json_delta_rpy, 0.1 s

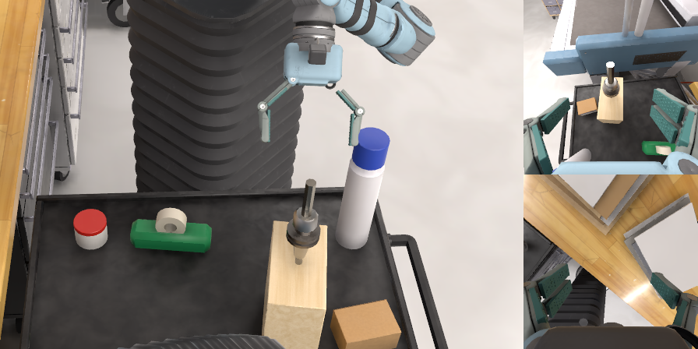R 553 -212 181, 0 0 -100, 0 -100 0, 120. L 416 521 322, 54 45 -72, 63 -78 -1, 120. Camera 1211 999 1183, -58 -40 -71, -63 77 7

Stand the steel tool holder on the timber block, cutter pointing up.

{"left": {"position": {"x": 0.7, "y": 0.3, "z": -0.1}}}
